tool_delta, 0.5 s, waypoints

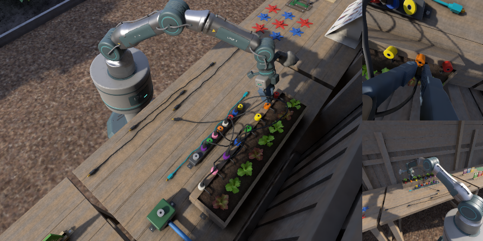R 400 850 625, 32 92 -24, 66 -4 75, 14. Base. Camera 987, -1 86 51, 100 1 0

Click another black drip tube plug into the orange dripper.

R506498511500500500490
